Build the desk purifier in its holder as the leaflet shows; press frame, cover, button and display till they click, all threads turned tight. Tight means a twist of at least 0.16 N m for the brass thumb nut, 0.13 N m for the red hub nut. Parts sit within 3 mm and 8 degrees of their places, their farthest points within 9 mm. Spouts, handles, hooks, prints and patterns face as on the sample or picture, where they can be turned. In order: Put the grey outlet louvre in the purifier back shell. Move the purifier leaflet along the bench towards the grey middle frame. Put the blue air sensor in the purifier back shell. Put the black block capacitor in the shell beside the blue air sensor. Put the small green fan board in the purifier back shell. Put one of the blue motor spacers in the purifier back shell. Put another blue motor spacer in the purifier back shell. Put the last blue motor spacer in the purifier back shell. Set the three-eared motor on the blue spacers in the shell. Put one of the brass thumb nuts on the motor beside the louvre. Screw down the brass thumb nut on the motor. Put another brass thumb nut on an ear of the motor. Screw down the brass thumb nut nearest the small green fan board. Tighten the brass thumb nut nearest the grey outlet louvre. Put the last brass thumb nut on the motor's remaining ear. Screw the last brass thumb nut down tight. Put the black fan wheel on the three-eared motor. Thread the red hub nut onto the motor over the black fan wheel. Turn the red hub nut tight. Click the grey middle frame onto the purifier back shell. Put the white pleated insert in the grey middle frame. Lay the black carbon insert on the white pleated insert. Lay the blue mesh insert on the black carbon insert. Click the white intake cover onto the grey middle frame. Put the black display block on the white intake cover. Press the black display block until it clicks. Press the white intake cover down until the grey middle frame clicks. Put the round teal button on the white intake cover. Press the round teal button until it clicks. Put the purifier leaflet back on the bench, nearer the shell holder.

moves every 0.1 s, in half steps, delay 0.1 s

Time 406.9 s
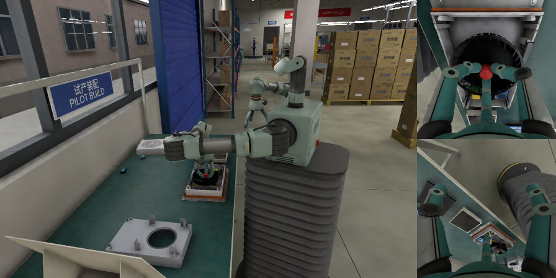C521 R568625631499600500516500401142t500418647i571541646m429541646e631583658 L491661541502600500408502461021t500517646i516490645m483490646e468595475

L502500499501614502500t501491496i489506495m510504496
L502500499501632502500t501490496i488506494m511505495
L502500499500640500500t501490496i488507494m512505495
L502500499500640500500t501490496
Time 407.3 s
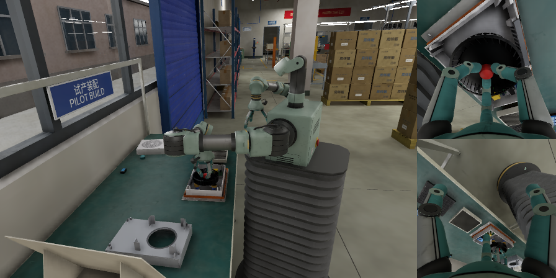C521 R567625631499600500516500401142t500418647i571541646m429541646e631583658 L491661541500600500401500511021t500518646i516490645m484491646e468590476

L503500498500642500500t501490496
L503498498500640500500t501490496
L503500498500640500500
L503500498500640500500
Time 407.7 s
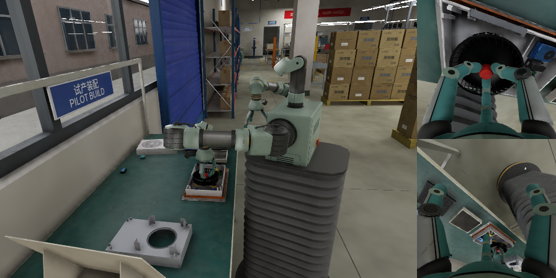C521 R568625631499600500516500401142t500418647i571541646m429541646e631583658 L491661542500600500446500584021t500517646i517491645m484490646e468585477

L503500498500640500500
L502498496500640500500
L502498496500640500500e505466513
L502500496500640500500
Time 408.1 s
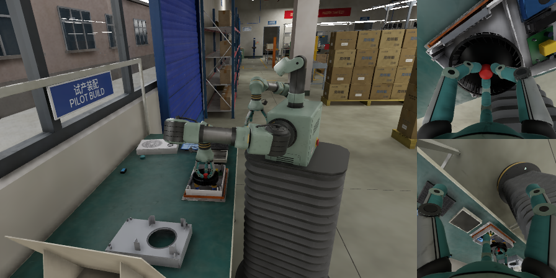C521 R568625631499600500516500401142t500418647i571541646m429541646e631583658 L491661542500600500521500598021t500517646i517491646m484490646e468579479

L502498496500640500500
L501498497500638500500
L501498497500638500500
L501498497500638500500
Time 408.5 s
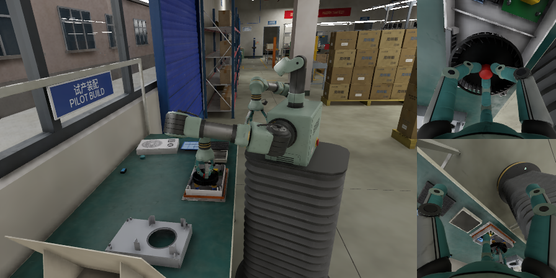C521 R568625631499600500516500401142t500418647i571541646m429541646e631583658 L491661542500600500584500555021t500517646i516490646m484490646e469574481

L501498497500640500500
L501498497500640500500
L501498497500640500500
L499498498500640500500e508472514
